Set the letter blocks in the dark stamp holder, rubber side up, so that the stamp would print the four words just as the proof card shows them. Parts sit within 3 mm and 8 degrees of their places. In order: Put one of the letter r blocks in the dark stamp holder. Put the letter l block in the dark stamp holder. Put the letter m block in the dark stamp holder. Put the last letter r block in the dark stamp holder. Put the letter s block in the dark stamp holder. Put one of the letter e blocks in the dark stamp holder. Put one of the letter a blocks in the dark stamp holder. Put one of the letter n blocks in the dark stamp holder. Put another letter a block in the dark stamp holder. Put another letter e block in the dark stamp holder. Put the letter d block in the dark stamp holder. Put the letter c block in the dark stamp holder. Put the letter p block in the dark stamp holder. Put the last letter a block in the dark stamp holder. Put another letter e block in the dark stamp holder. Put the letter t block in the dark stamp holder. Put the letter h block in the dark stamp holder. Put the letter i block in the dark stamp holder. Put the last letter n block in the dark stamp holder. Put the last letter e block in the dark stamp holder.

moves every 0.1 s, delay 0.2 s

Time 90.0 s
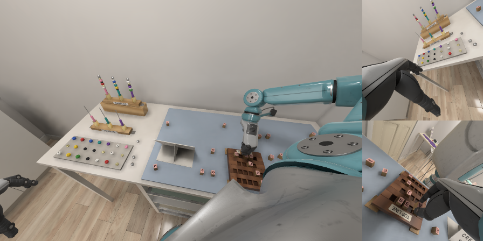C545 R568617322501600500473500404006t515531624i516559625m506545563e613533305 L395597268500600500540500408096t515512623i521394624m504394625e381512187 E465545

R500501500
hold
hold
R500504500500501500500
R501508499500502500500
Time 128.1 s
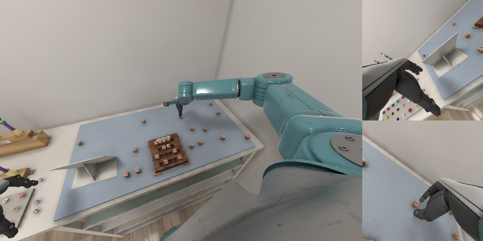C545 R499615384500600499488501599013t515527624i516567625m507544574e570551336 L395597268500600500540500408096t515512623i521394624m504394625e381512187 E465545

R503507510
R502506504500501500500
R501504501
hold
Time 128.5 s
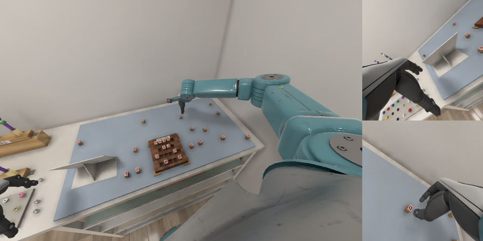C545 R502618391500600500490500600013t515527624i516567625m507544574e569552336 L395597268500600500540500408096t515512623i521394624m504394625e381512187 E465545

hold
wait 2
R497507500t500498500i499501500
R494515500
R495519499
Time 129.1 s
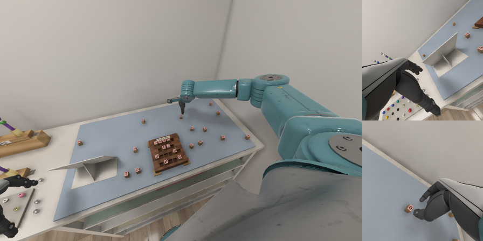C545 R502618391500600500491500600013t515527624i516567625m507544574e569552336 L395597269500600500540500408096t515512623i521394624m504394625e381512187 E465545

R497519499i500501500
R499516500e495504500
R500512500
hold
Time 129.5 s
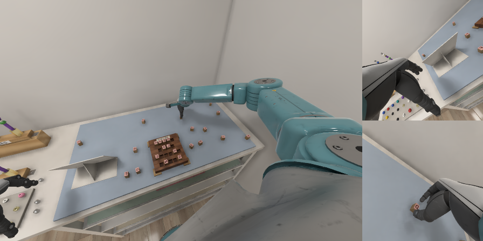C545 R500625391500600500491500600015t515525624i515568625m507544574e566556336 L395597268500600500540500408096t515512623i521394624m504394625e381512187 E465545

R500502500
hold
hold
Rt500503500i500498500
Rt500505500i500496500
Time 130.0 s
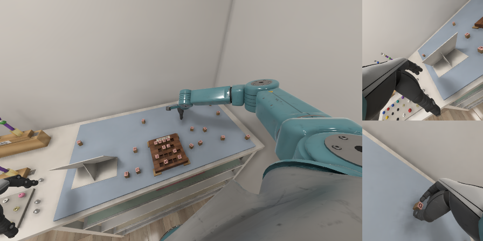C545 R500629391500600500491500600015t515525624i515568625m507544574e565557336 L395597269500600500540500408096t515512623i521394624m504394625e381512187 E465545

Rt500505500i500496500
Rt500504500i500495500
Rt500504500i500495500
Rt500504500i500495500
Rt500500499i500499500
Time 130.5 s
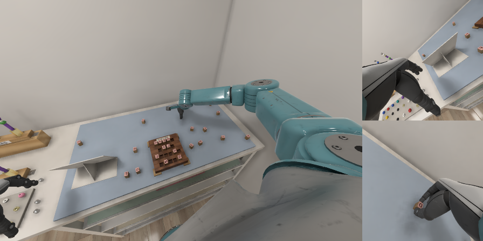C545 R500629391500600500491500600008t515531624i515564625m507544574e565557336 L395597269500600500540500408096t515512623i521394624m504394625e381512187 E465545

Rt501506498i501494498m500500499
Rt501512496i502488496m500500497
Rt501515496i502485495
R500499500m500500497
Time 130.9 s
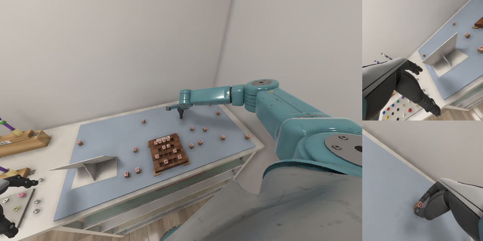C545 R500629391500600500491500600006t515532624i515562626m507544574e565557336 L395597269500600500540500408096t515512623i521394624m504394625e381512187 E465545

R500492500t501515495m500500497
R500486499500499500500m500500497
R499489493500498500500m500500497
R497493486500498500500
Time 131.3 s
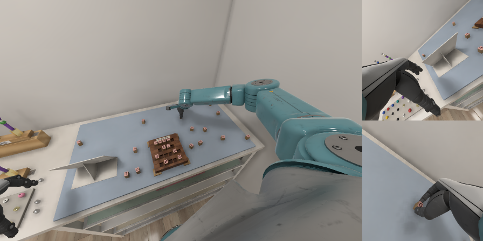C545 R500627391500600500491500600004t515533624i515561625m507544570e565556336 L395597269500600500540500408096t515512623i521394624m504394625e381512187 E465545

R494492475500496500500t502514496i503485495m500500497
R492488466500494500500
R490484459500493500500m500500497
R489483454500493500500e507493499
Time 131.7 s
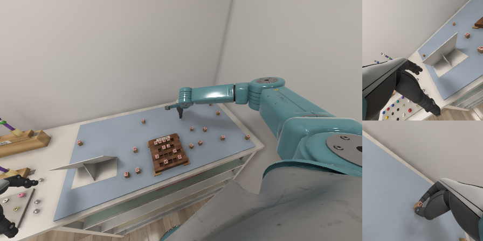C545 R498623385500600500487500599004t515533624i515561625m507544567e569555336 L395597268500600500540500408096t515512623i521394624m504394625e381512187 E465545

R488489453500493500500m500501498e503495500
R489496453499492500500
R490500457499492500500
R491501462499494499500
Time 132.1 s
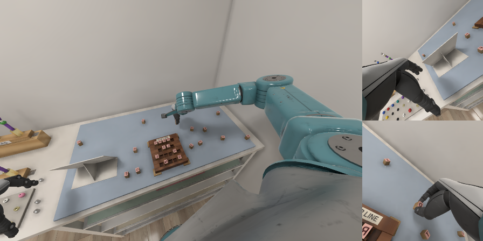C545 R494617366499600501476499597004t515533624i517561625m507544564e572553336 L395597269500600500540500408096t515512623i521394624m504394625e381512187 E465545

R492501470499495499500
R494501478500496500500
R497503487
R499505493499499500500
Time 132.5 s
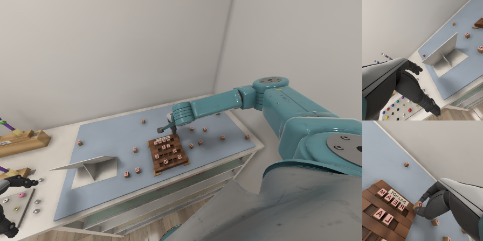C545 R490617349500600500467500594005t515533624i517561625m507545563e570554336 L395597269500600500540500408096t515512623i521394624m504394625e381512187 E465545

hold
R500503500
hold
hold
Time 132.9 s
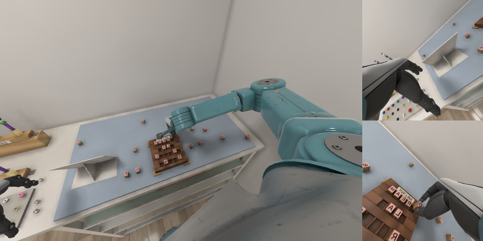C545 R489618345500600500465500594005t515533624i517561625m507545563e569556336 L395597269500600500540500408096t515512623i521394624m504394625e381512187 E465545

hold
R499503500502502500500
R499507499503504501500
R500509499502504501500
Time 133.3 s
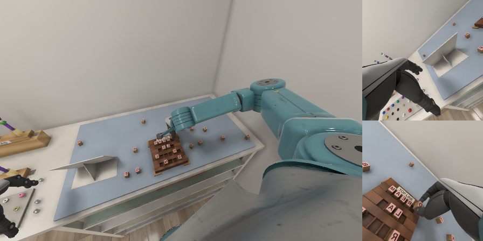C545 R489619345500600500465500594005t515533624i517561625m507545563e569556336 L395597269500600500540500408096t515512623i521394624m504394625e381512187 E465545

R500509500501502500500
R500508500t503514496e497501501
R500507500
R500506501
